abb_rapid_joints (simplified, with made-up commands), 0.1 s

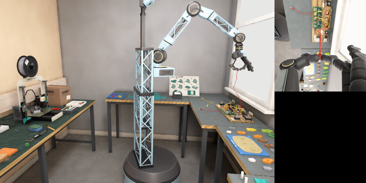R joints 28 31 3 97 -1 46 -6, 703 -309 463, 11 -3 -99, 94 -32 11, 5, tips 0 -16 157, 30 95 176, 0 12 160, -30 95 176. Torso joints 739. Base. Camera -506 -1774 635, 19 96 -21, 98 -19 0
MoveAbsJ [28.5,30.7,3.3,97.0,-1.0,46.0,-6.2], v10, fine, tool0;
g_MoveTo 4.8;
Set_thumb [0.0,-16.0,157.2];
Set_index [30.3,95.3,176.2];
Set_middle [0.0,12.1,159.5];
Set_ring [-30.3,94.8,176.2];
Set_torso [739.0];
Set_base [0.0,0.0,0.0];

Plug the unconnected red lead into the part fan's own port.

g_MoveTo 0.0;
Set_thumb [0.0,-8.4,153.1];
Set_index [30.3,95.9,175.5];
Set_middle [0.0,1.1,153.9];
Set_ring [-30.3,95.7,176.0];
